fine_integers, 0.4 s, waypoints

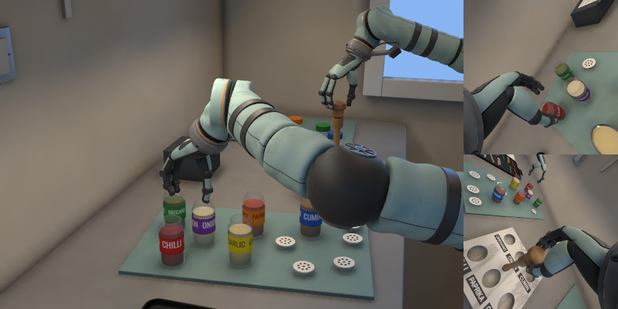R 623 -257 198, 0 -1 -100, 58 82 -1, 38, tips 12 14 105, 20 65 105, 6 65 106. L 697 239 138, 0 0 -100, -100 0 0, 55, tips 12 -5 104, 20 -73 106, 5 -73 105. Base. Camera 162 933 530, 51 -79 -35, -84 -54 -1
62266,-25677,19782,9518,29929,-114,3835,1242,1393,10460,1977,6478,10523,564,6498,10552,69674,23946,13787,-22210,22206,-61,5536,1247,-534,10437,1976,-7320,10551,544,-7340,10510,0,0,0

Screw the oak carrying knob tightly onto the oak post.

62395,-25502,19765,1825,31329,21,3855,1257,1423,10461,1973,6476,10523,563,6497,10548,69722,24016,13730,-22214,22212,-50,5497,1232,-529,10402,1969,-7264,10511,541,-7358,10513,1,3,-3
